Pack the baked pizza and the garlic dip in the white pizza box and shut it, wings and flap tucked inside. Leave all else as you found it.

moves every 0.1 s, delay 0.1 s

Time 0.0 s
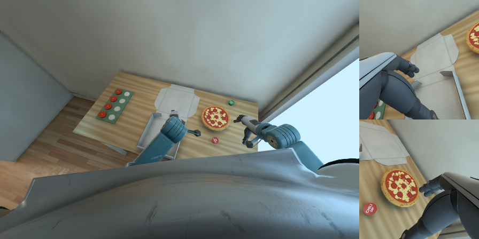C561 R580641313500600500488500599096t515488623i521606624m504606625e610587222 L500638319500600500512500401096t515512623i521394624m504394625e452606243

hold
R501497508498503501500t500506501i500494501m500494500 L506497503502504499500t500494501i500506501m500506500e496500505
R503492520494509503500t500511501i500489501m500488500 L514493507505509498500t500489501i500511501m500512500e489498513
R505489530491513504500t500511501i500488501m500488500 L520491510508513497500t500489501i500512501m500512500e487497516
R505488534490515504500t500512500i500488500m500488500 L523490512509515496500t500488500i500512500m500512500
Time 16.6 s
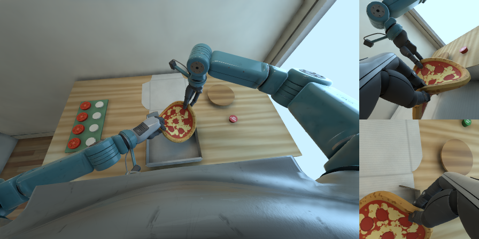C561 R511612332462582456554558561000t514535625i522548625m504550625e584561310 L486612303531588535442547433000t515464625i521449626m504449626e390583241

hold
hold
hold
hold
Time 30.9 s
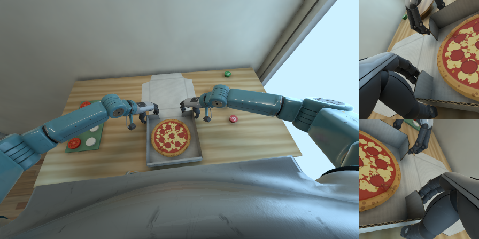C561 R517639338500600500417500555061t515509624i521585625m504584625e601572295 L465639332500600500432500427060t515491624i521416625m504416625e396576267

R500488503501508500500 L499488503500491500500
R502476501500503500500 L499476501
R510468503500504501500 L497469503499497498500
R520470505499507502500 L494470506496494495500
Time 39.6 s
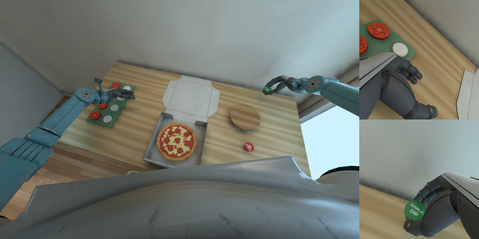C561 R622626368460591515535500594037t515519624i521572626m504571625e630554271 L437633362590542514536448423060t515491624i521416625m504416625e400581266

R461500474500471501500
R462500473500471501500
R462501473500470501500e500501499
R461501474500470501500
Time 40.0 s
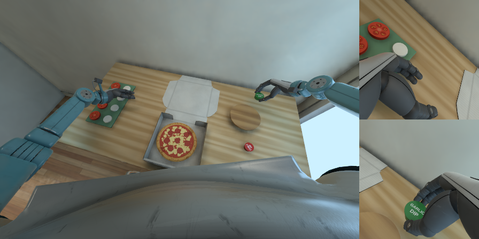C561 R606625356458591497493500600037t515519624i521572626m504571625e632553267 L437633362590542514536448423060t515491624i521416625m504416625e400581266

R461500474500471500500
R461501473499471500500
R461500473499471500500
R461500474500471501500
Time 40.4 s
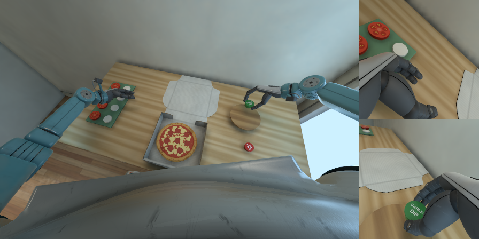C561 R590625343464591480452500588037t515519624i521572626m504571625e631555268 L437633362590542514536448423060t515491624i521416625m504416625e400581266

R461501473500471501500
R461500473500471501500
R461500473500472500500
R461501473499472500500
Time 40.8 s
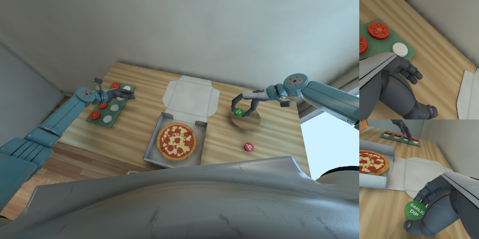C561 R574625331475591466419499559037t515519624i521572626m504571625e628559272 L437633362590542514536448423060t515491624i521416625m504416625e400581266

R460500472499471500500
R460500472500471500500e483512519
R461500472500472500500e481511520
R461500472500472500500e478513521
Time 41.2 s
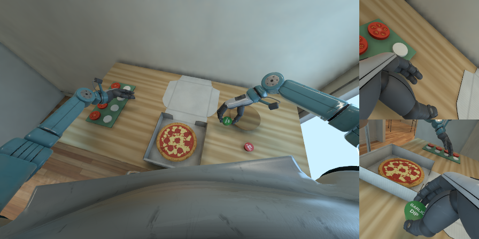C561 R557625319492591459402500520037t515519624i521572626m504571625e622565278 L437633362590542514536448423060t515491624i521416625m504416625e400581266

R460500472500472500500
R460500471499472500500
R460500471499471500500
R461500471500471500500
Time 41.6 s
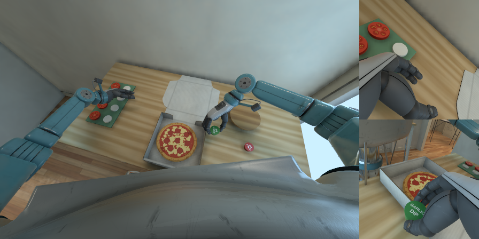C561 R541625306509591459402500478037t515519624i521572626m504571625e611571287 L437633362590542514536448423060t515491624i521416625m504416625e400581266

R461500471500472501500
R462500471500473501500
R467500476500477500500
R475500481500482500500
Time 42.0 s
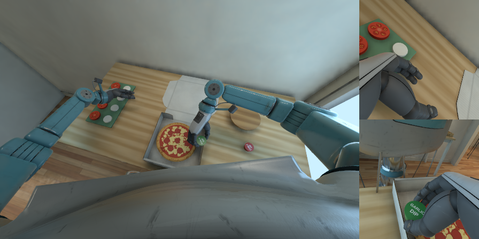C561 R525626294525591466420500440037t515519624i521572626m504571625e593577296 L437633362590542514536448423060t515491624i521416625m504416625e400581266

R487500490500490500500
R496500497
R500500500
hold
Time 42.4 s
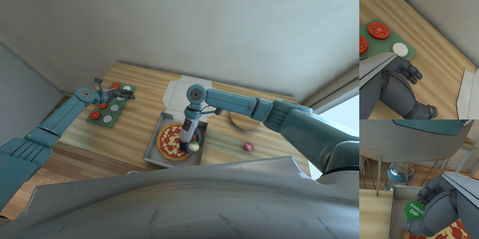C561 R519626289531591471432500427037t515519624i521572626m504571625e584579299 L437633362590542514536448423060t515491624i521416625m504416625e400581266

B500501499
B499504491
B497511476
B496519460
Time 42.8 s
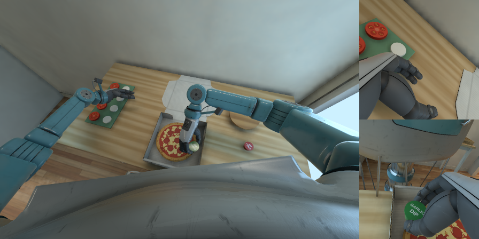C561 R519626289531591471431500427037t515519624i521572626m504571625e584579299 L437633362590542514536448423060t515491624i521416625m504416625e400581265

B495525447
B494529439
B494530435
B494530436
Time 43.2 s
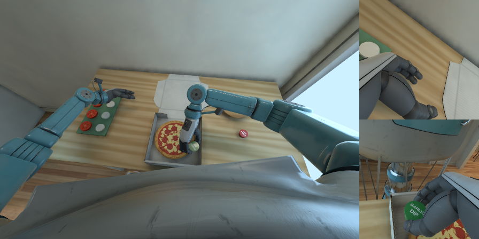C561 R519626289531591471431500427037t515519624i521572626m504571625e584579301 L437633362590542514536448423060t515491624i521416625m504416625e401581264

B494527441
B495522451
B497516465
B499508482
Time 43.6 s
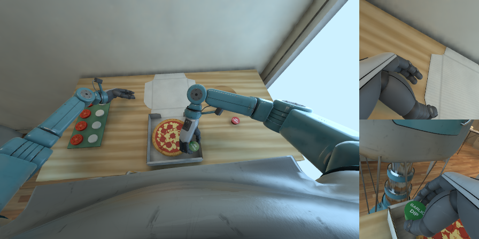C561 R519625289531591471431500427037t515519624i521572626m504571625e584579300 L438632363590542514536448423060t515491624i521416625m504416625e401581266

hold
hold
hold
hold
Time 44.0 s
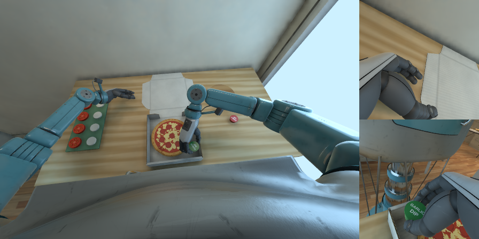C561 R519626289531591471431500427037t515519624i521572626m504571625e584579299 L437632362590542514536448423060t515491624i521416625m504416625e400581266

hold
R500509500
R500519500
R499524500
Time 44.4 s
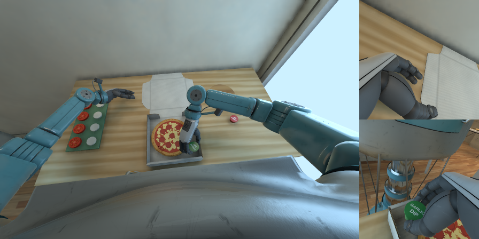C561 R519628289531591471431500427037t515519624i521572626m504571625e584579298 L437633362590542514536448423060t515491624i521416625m504416625e400581266

R498524500
R499525499
R499524500
R499523500
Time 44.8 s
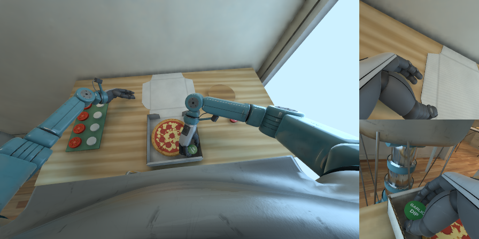C561 R518639289531590471431500427037t515519624i521572626m504571625e581583296 L437633362590542514536448423060t515491624i521416625m504416625e400581266

R499520500
R500512500
hold
hold
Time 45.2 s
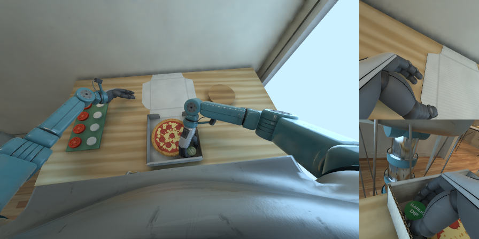C561 R518645289531591471431500427037t515519624i521572626m505570625e579585295 L437632362590542514536448423060t515491624i521416625m504416625e400581266

Rt499504500m500499500
Rt500501500i500499500
Rt500499500i500501500m500501500
Rt500499500i500502500m500502500
Rt500498500i500503500m500503500
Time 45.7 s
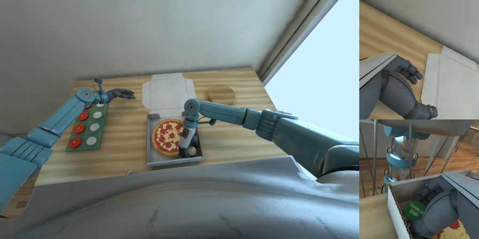C561 R518645289531591471431500427039t515518624i521573626m505571625e579585294 L437633362590542514536448423060t515491624i521416625m504416625e400581266

Rt500498500i500503500m500503500
Rt500497500i500503500m500504501
Rt500499500m500504501
Rm500504501
Rm500504501
R499499500m500504501
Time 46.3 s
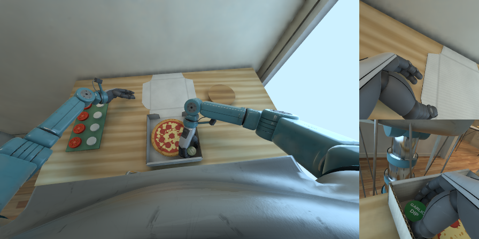C561 R518645289531591471431500427045t515515624i521577626m505574625e579585294 L437633362590542514536448423060t515491624i521416625m504416625e400581266

R496489503
R492478507
R489470510t500501500i500501500
R488467511m500500499
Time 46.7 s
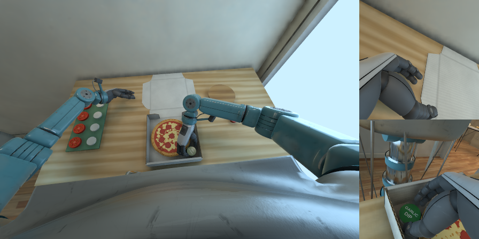C561 R516639291531591471431500427047t515516624i521577626m505577626e578584296 L437632362590542514536448423060t515491624i521416625m504416625e400581266

R484468512503502502500
R479473510505505503500
R475483508508508505500m499500500
R474492506511511506500
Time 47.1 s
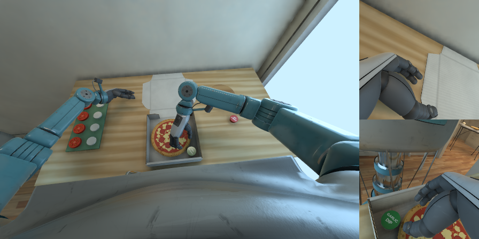C561 R508627296527593475428502431046t515516624i521577626m505577625e576580300 L437633362590542514536448423060t515491624i521416625m504416625e400581266

R473497505512512507500e501500500
R474498504512511507500
R474498504512511507500
R473499504512511507500
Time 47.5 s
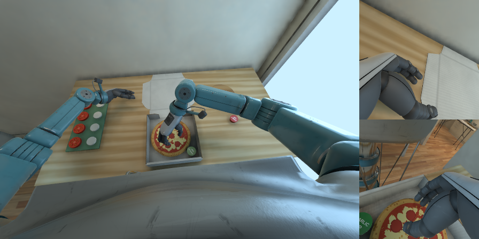C561 R496625298514598488417505444046t515516624i521577626m504577625e575580301 L437632362590542514536448423060t515491624i521416625m504416625e400581266

R473499504512512507500
R473499503512512507500
R473499503512511507500
R473499504512511507500
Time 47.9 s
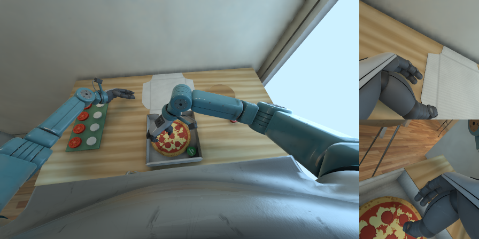C561 R484625300504600505408505461046t515516624i521577626m504577625e573582299 L437632362590542514536448423060t515491624i521416625m504416625e400581266

R474499504512511507500
R473499503512511507500
R473499503512511507500
R474501503512511507500
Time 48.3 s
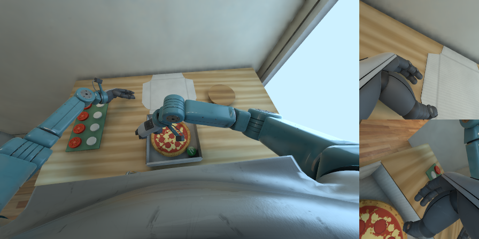C561 R472625303496597522403501477046t515516624i521577626m504577625e568586296 L437632362590542514536448423060t515491624i521416625m504416625e400581266

R481509503509508505500
R489516502505504503500
R496512501503502501500
R499504500
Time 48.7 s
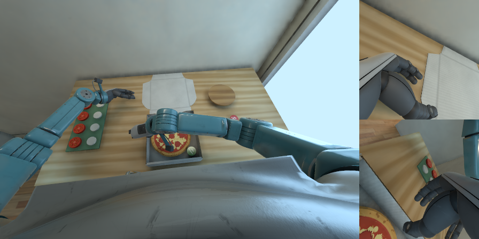C561 R465629304493594533401497487046t515516624i521577626m504577625e563591290 L437632362590542514536448423060t515491624i521416625m504416625e400581266

hold
hold
R500511500t500505500i500494500m500495500 L501502501t500505500i500495500m500495500
R500521500 L502504502
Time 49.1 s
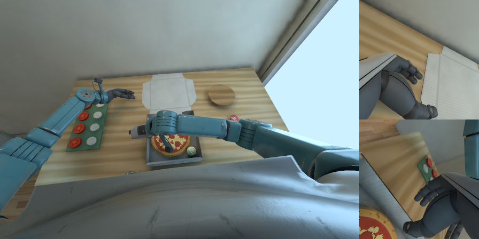C561 R464629304493594534401497487046t515517624i521577626m504577625e563591290 L437633362590542514536448423060t515491624i521416625m504416625e400581266

R499525500t500505500i500494500m500495500 L502504502
R499523500t500504500i500494500m500495500 L502504502t500501500i500499500
R499514500t500504500i500494500m500495500 L502504502
Rt500504500i500494500m500495500 L502504502
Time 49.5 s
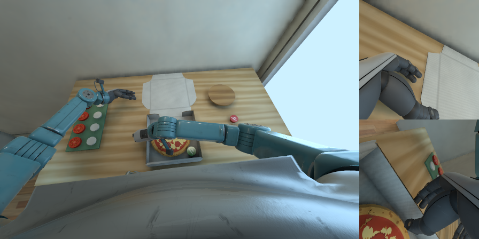C561 R464639304493594534401497487032t515522625i521569626m504570625e563594287 L438634363590542514536448423069t515495624i521411625m504411625e402581267

Rt500505500i500494500m500495500 L502504502
R501500500500501500500t500505500i500494500m500495500 L502504502
Rt500505500i500494500m500495500 L502504502
Rt500505500i500494500m500495500 L502504502
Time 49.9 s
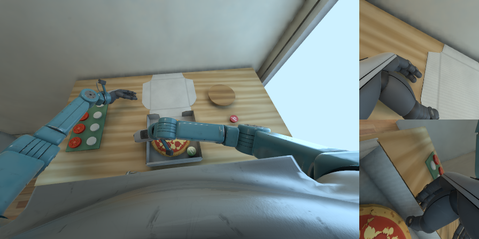C561 R464640304493594534401497488020t515528625i521562626m504564625e563594286 L439636364590542514536448423069t515495624i521411625m504411625e404582269

Rt500505500i500494500m500495500 L501505502
Rt500505500i500493500m500495500 L502505502
Rt500505500i500493500m500495500 L502505502
Rt500505500m500495500 L502504502
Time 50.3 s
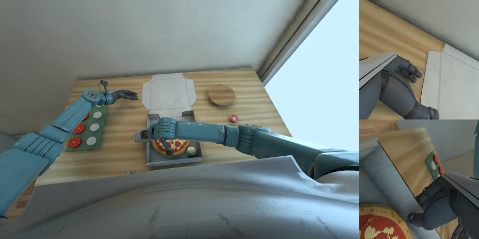C561 R464640304493594534401497488008t515534625i521554626m504558625e563594286 L440638365590542514536448423069t515495624i521411625m504411625e406582270

Rt500506500i500497499m500495500 L502504502
R500500500t500506500m500495500 L502504502
Rt500503499i500495499m500499500 L501503502
Rt500508496i499491497m501498498
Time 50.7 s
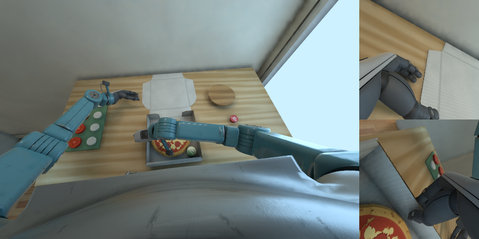C561 R464639304493594534401497488000t515538625i521553626m504553626e563594286 L441640366590542514536448423069t515495624i521411625m504411625e408583272

Rt501514494i499487495m501496497
Rt501516494i498487495
R500499500
R501496500499500502500
R502491500499500504500 L500501500
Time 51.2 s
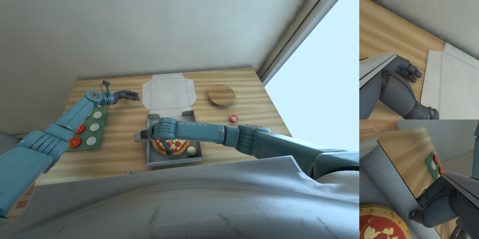C561 R464640304493594534401497488000t515538624i520551626m505552625e563594286 L441640366590542514536448423069t515495624i521411625m504411625e408583272

R504487500500500506500t502515494
R505484500500500507500 L501500500
R505484501499500508500 L502500500
R505485501499500507500 L504500500
